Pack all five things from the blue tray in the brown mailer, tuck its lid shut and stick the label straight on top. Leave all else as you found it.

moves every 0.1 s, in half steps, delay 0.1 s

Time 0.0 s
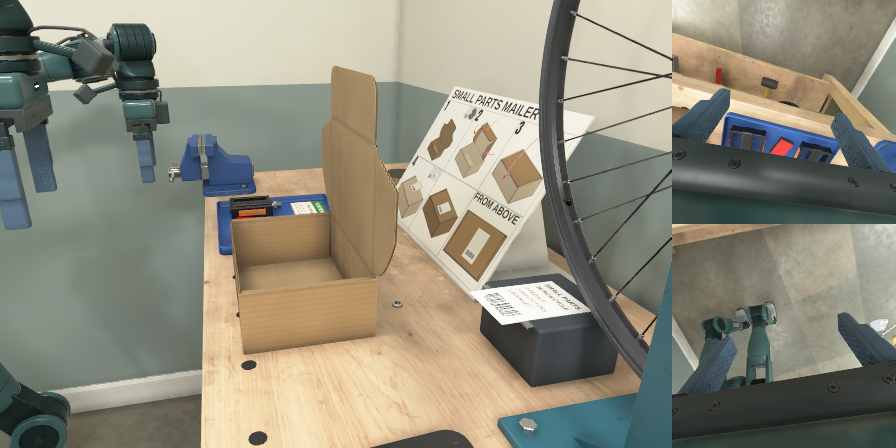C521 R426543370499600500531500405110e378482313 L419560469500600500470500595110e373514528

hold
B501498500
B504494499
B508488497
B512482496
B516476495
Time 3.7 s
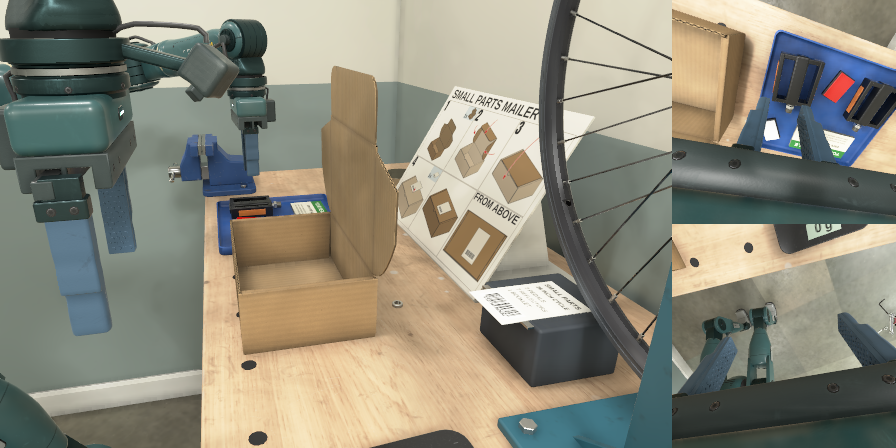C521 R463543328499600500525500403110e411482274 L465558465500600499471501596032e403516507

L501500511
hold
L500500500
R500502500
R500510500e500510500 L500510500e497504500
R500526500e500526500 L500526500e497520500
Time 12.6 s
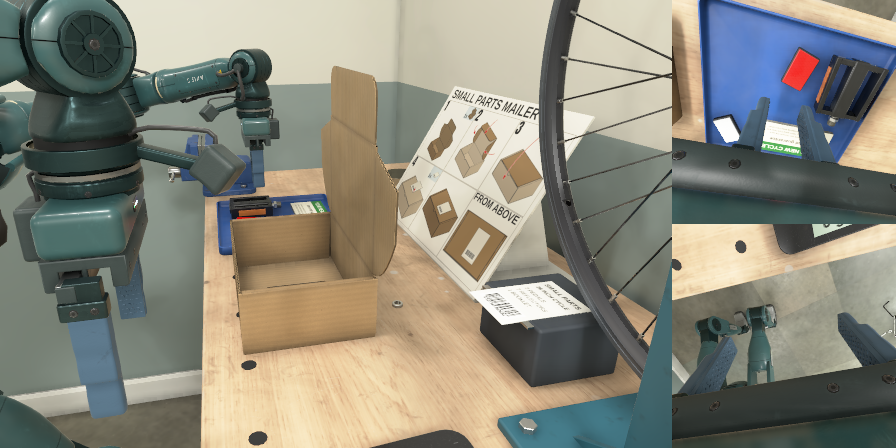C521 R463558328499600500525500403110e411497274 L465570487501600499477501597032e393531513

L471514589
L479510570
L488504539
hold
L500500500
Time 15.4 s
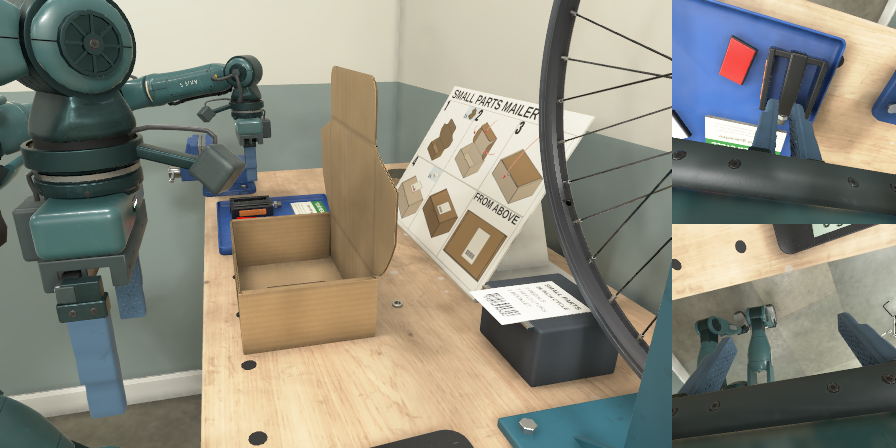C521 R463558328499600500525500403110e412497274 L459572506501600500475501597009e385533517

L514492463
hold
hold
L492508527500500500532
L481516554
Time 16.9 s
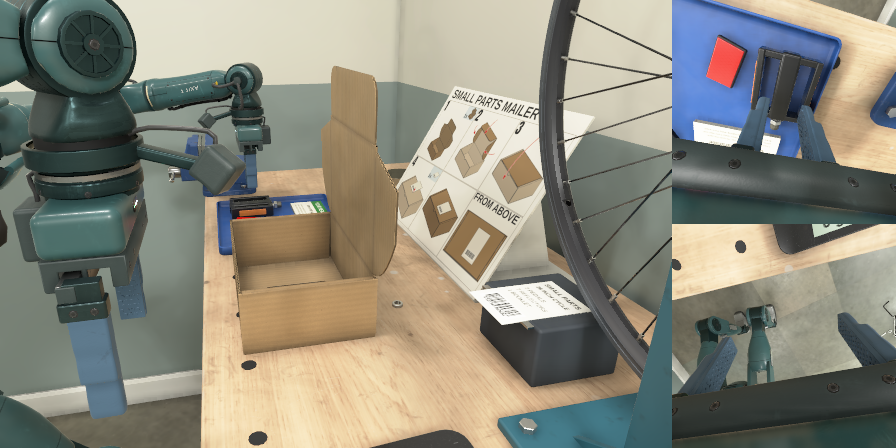C521 R463558328499600500525500403110e411497274 L457577510500600500476500597032e383535518

L498558499
L500546500
L500530500
L500516500500500500468
L500506500
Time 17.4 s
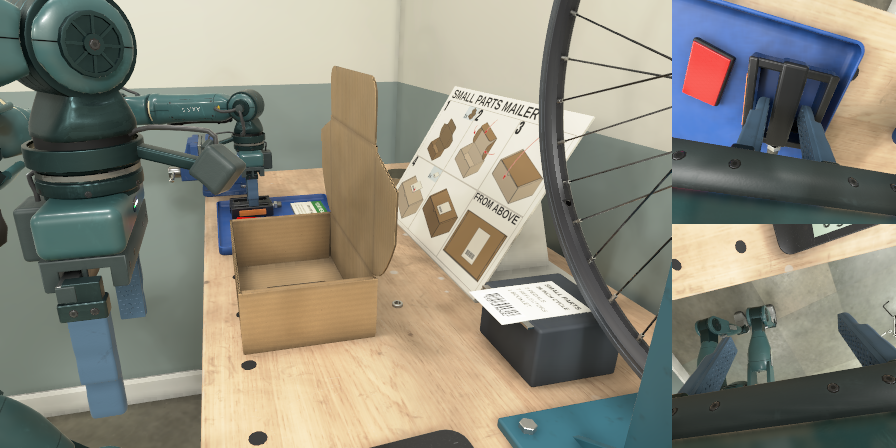C521 R463558328499600500525500403110e411497274 L457591510500600500476500597032e382539518

L500504500
hold
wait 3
L500476500
L500446500
L502412494
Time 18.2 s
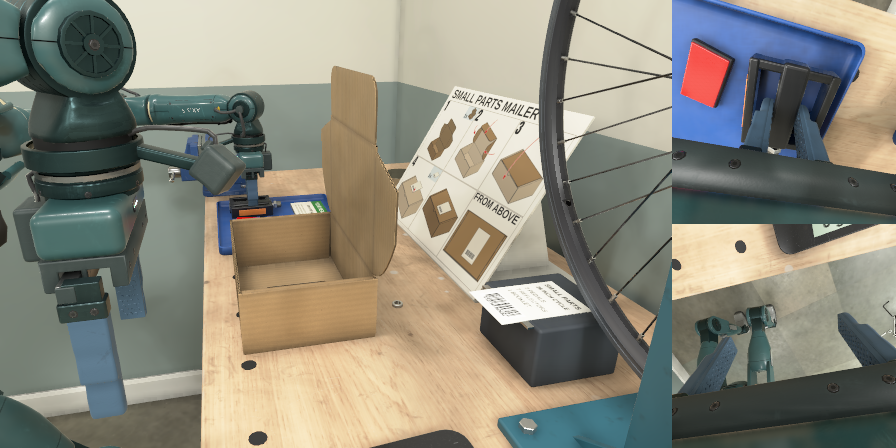C521 R463558328499600500525500403110e411497274 L457590510500600500476500597024e382539518

L505402484
L516418454e531464486
L528448423
L534472405
L536486399500502500500
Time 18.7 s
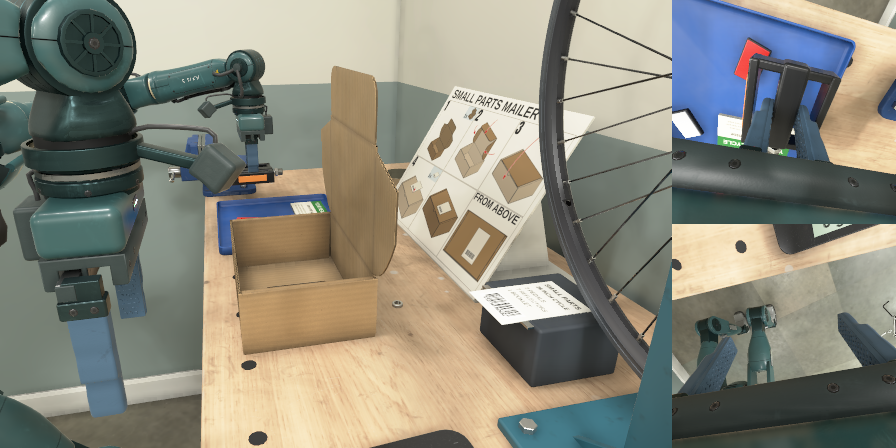C521 R463558328499600500525500403110e412497274 L460570501500600500475500597024e388532516

L535490398
L536492396
L536492396
L536492396
L535494398500502500500
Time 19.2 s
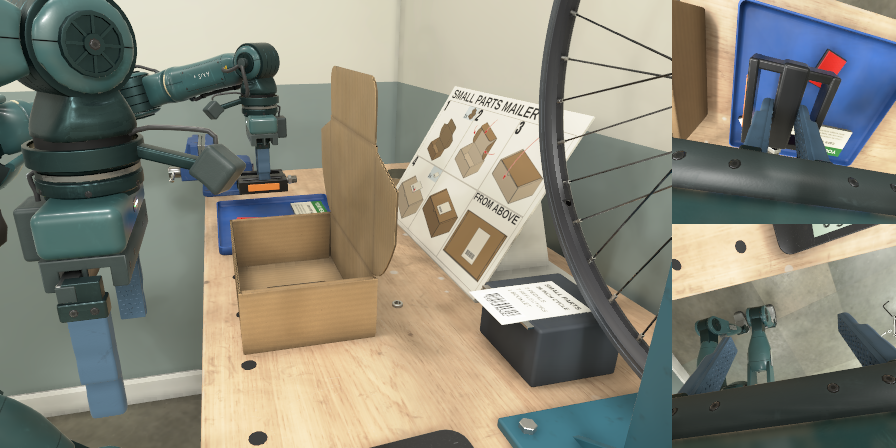C521 R463558328499600500525500403110e412497274 L470567474500600500476500597024e404530506

L535494398e557484440
L536496396
L536498396
L535502398
L535504400
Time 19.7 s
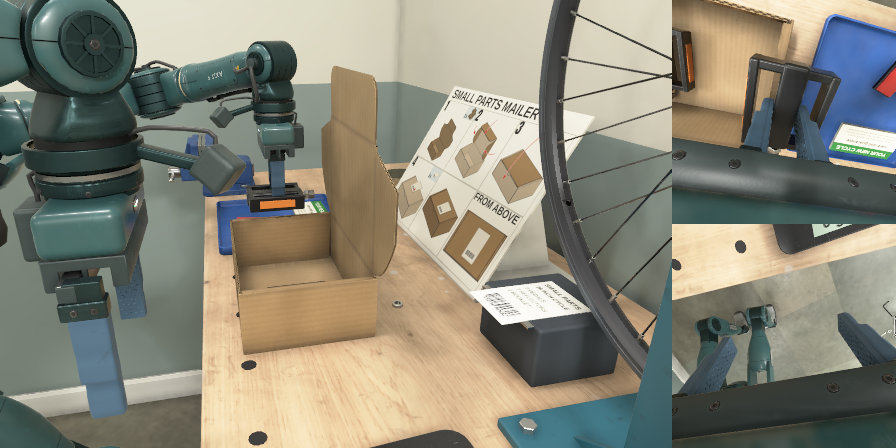C521 R463558328499600500525500403110e411497274 L479566447500600501477499597024e419527489

L531506412
L523504432498502499500
L513502464
L504500488
hold
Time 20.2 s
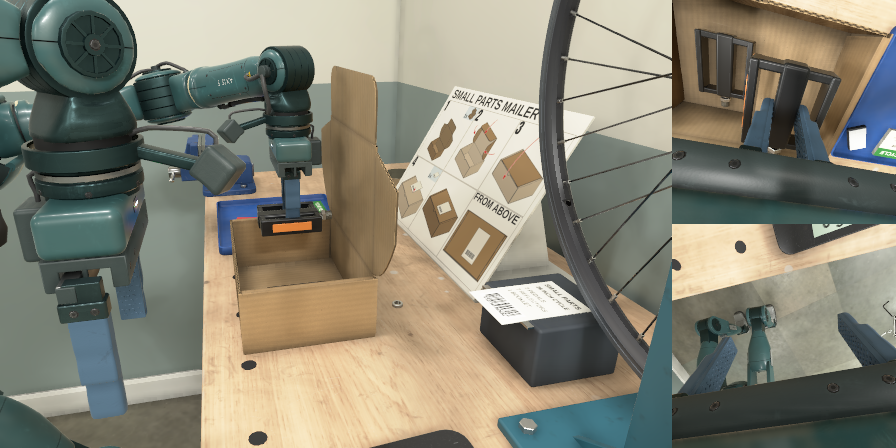C521 R463558328499600500525500403110e411497274 L486568427500600500478500598024e428527473

hold
L500524500
L500552500
L502578501
L502586501
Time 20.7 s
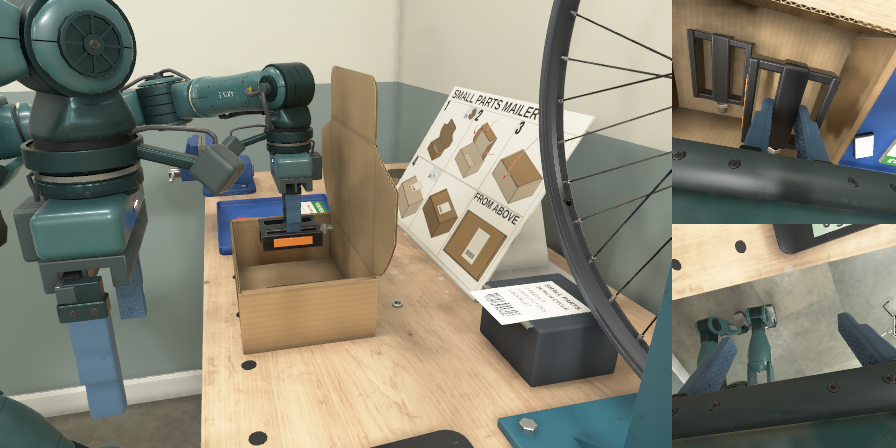C521 R463558328499600500525500403110e411497274 L486575427500600500478500598024e428529474

L500580500
L500562500
L500536500
L500518500500500500510
L500506500500500500508
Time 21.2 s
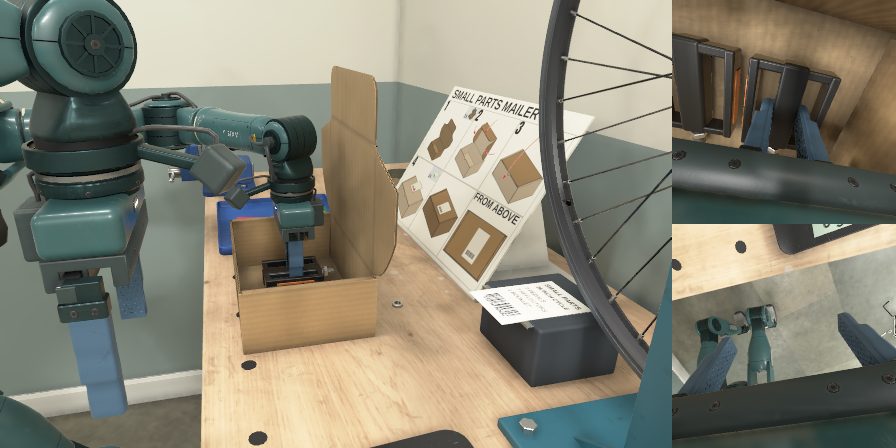C521 R463558328499600500525500403110e411497274 L486591427500600500478500598024e428538475

L500502500
hold
hold
hold
L500474500
L499444502
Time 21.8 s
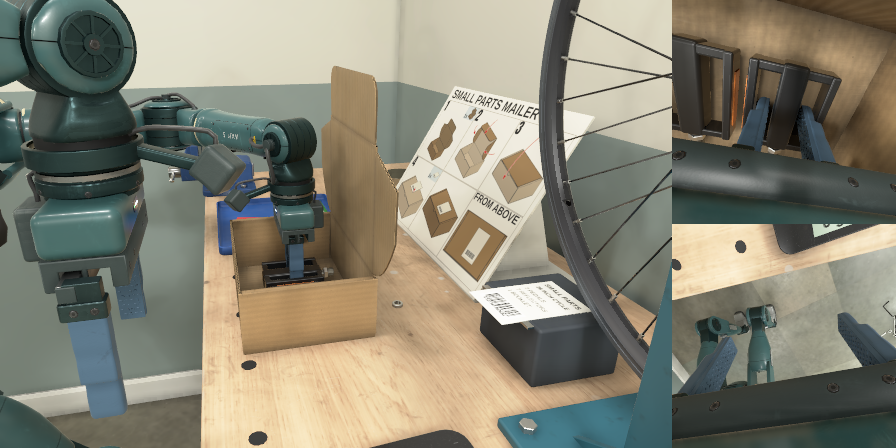C521 R463558328499600500525500403110e411497274 L486591427500600500478500598032e428539475

L499414502
L495404503500496500540
L482412516500486500540
L467434535502474501540
L459462549502468501536
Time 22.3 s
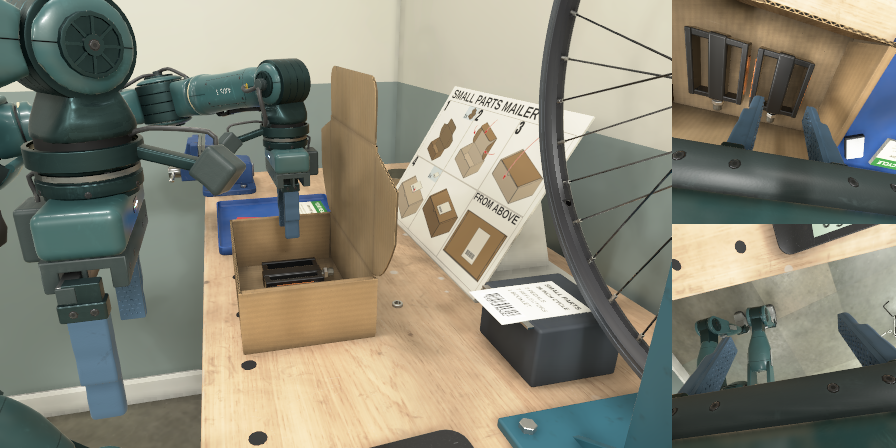C521 R463558328499600500525500403110e411497274 L484570429500600500471500596047e427529476

L458484551500464500500
L461496553499462502500
L467498555499462502500
L474500559500464500500
L480500558500464500500
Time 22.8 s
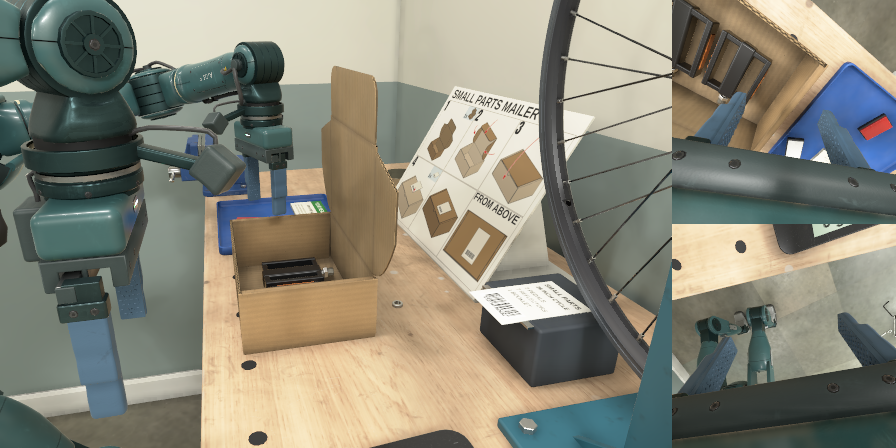C521 R463558328499600500525500403110e411497274 L474566443500600500441500581079e419527490

L484500559500464500500
L487500559499462502500
L490502561500462503500e468496531
L495502562502464501500
L506504563500464500500
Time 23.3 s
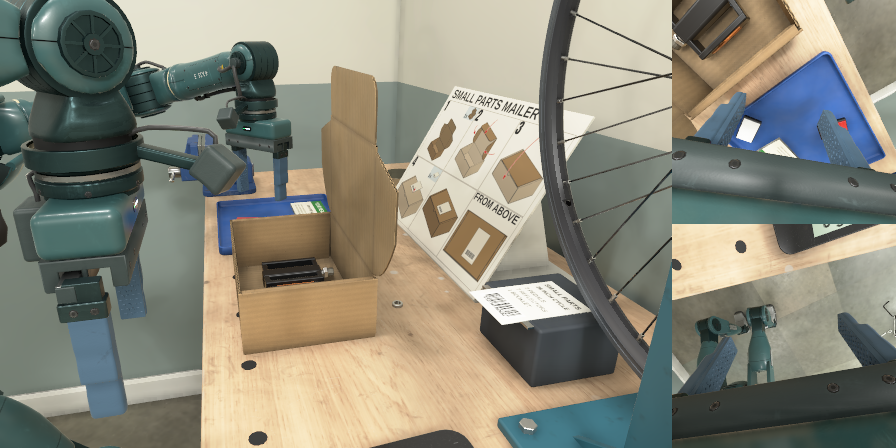C521 R463558328499600500525500403110e411497274 L470567458500600500419500559079e410528500

L515508565500464500500
L524510570500464500500
L530512572500462500500
L533512572500462500500
L534512570501464498500
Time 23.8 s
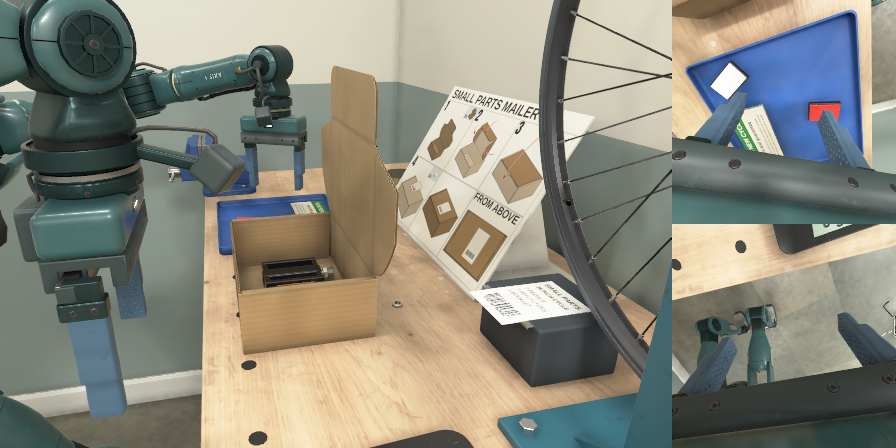C521 R463558328499600500525500403110e411497274 L476569477500600499403500526079e407529504

L536512571503464500500
L534512570502462501500
L534512570500464500500
L534512567501464498500
L530510559501470498500
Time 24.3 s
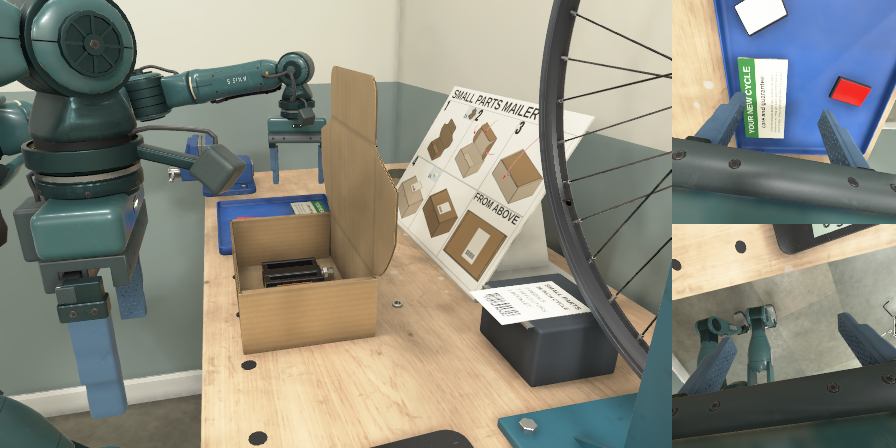C521 R463558328499600500525500403110e411497274 L485572496499600499400499492079e410529501

L524508547501476498500
L515504527501486498500
hold
hold
hold
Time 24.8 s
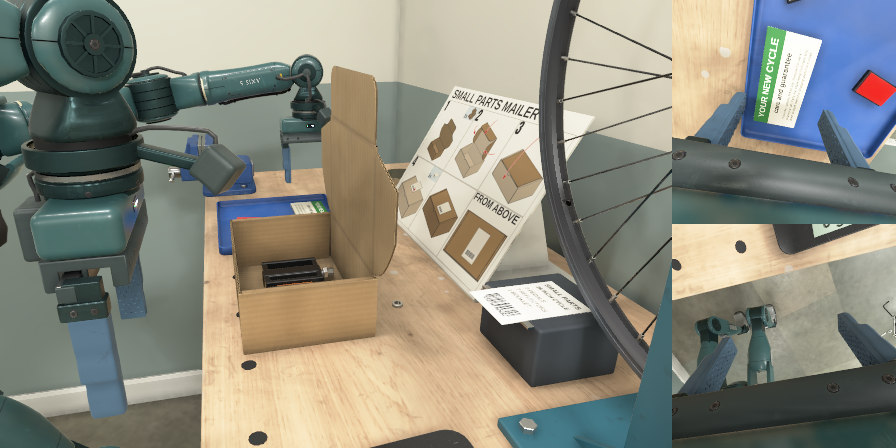C521 R463558328499600500525500403110e411497274 L489573504500600500403500477079e415530496

L499520502
L499542502
L500562503
L500566503
L499562502
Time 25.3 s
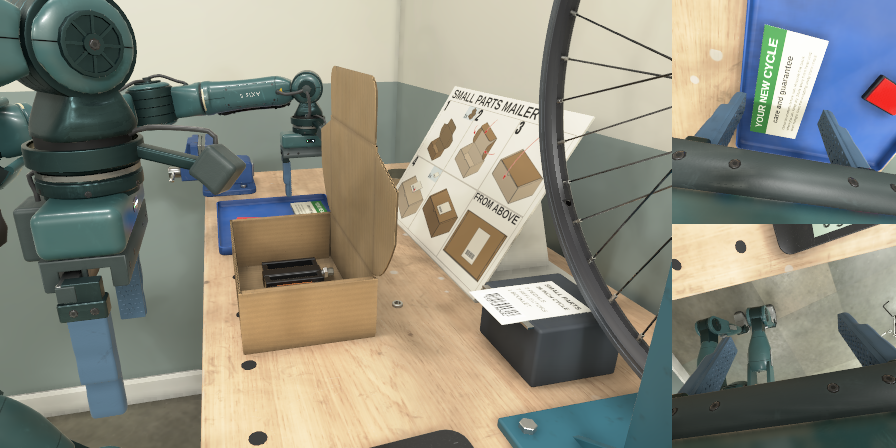C521 R463558328499600500525500403110e411497274 L489581504500600500403500477079e414533497

L499550502
L500532500
L500516500500500500494
L500506500
L500504500500500500494
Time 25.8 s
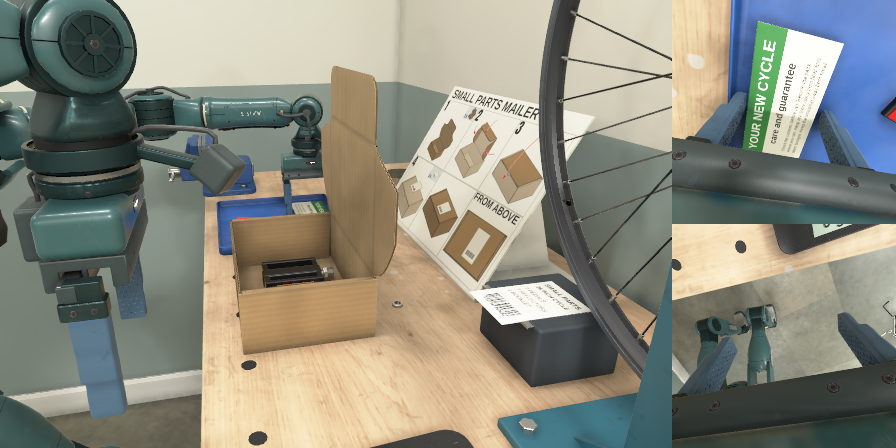C521 R463558328499600500525500403110e411497274 L489592504500600500403500477074e413538498

L500502500500500500494
hold
L500500500500500500494
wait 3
L500470500
L501438498
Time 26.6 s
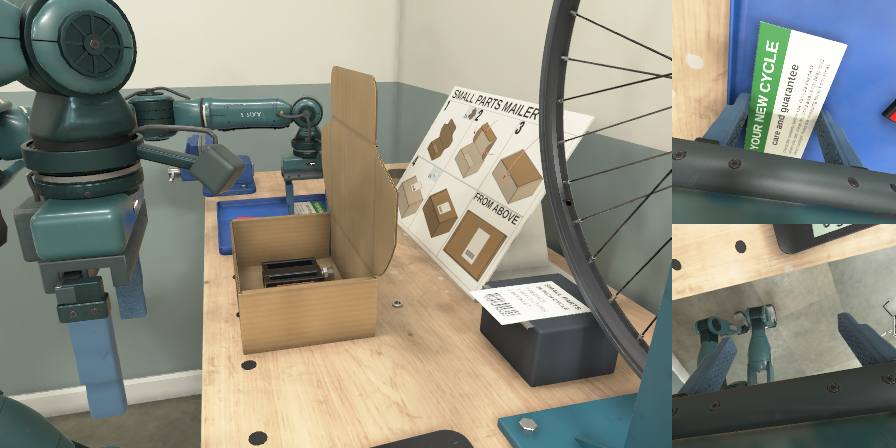C521 R463558328499600500525500403110e411497274 L489592505500600500403500477070e413539498

L498408493
L494398482
L483414454
L470440421
L462464402
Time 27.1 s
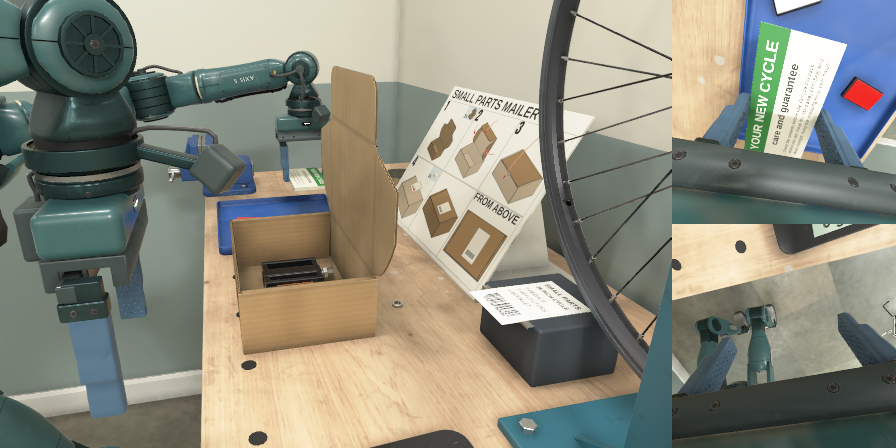C521 R463558328499600500525500403110e412497274 L486570498501600500403501478070e413529498

L460474395
L463480392e492486504
L466482392
L474484388
L486490385
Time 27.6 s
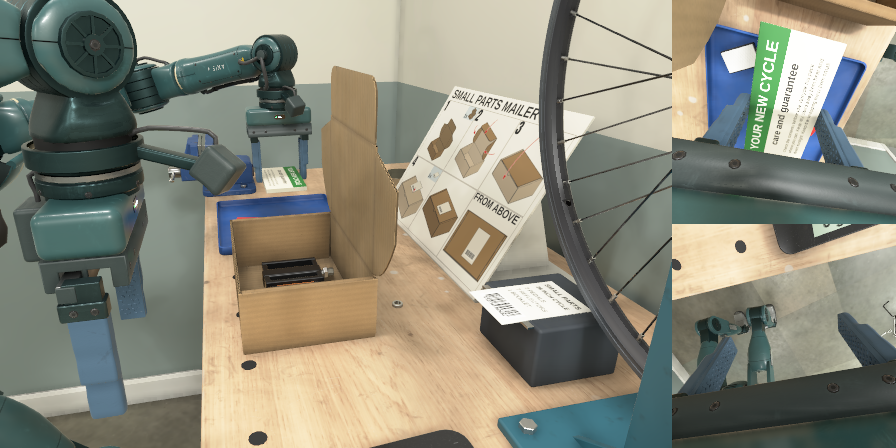C521 R463558328499600500525500403110e411497274 L477564473501600501403501477070e409526501

L504494384
L517498384
L528504387
L532510391
L535516393
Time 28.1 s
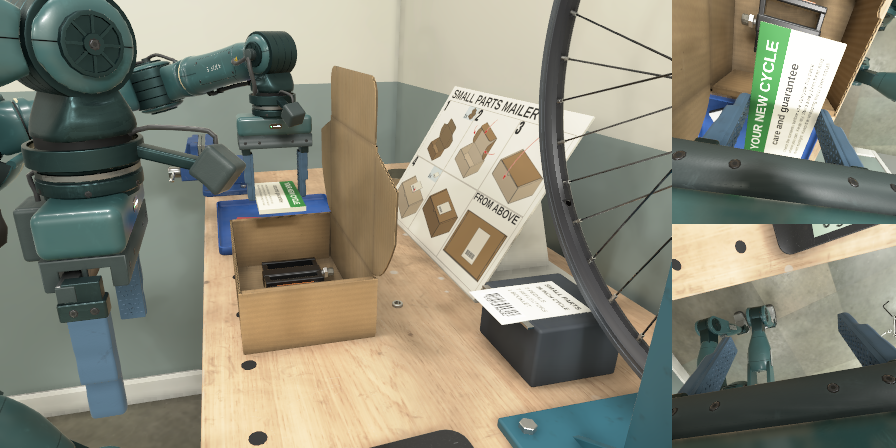C521 R463558328499600500525500403110e411497274 L480563440500600500403500477070e420524487

L536520396
L532518408
L527514427
L516508460
L505502487
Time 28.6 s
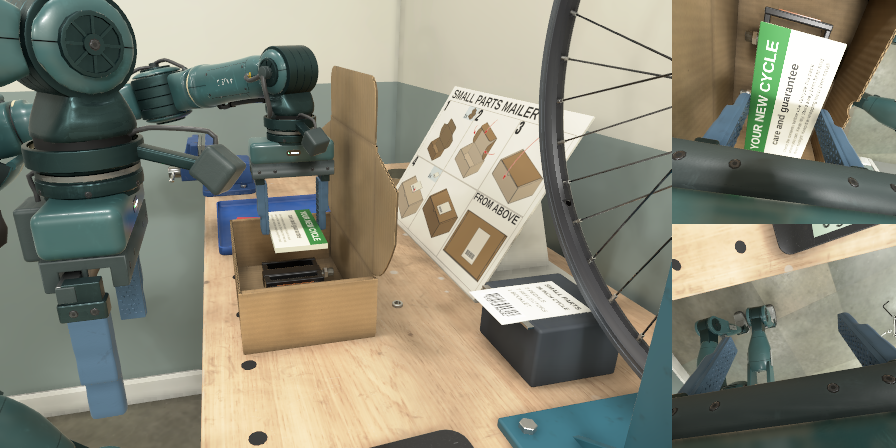C521 R463558328499600500525500403110e411497274 L488567416500600500403500477070e430525465

hold
hold
L502520501
L503542502
L503562502
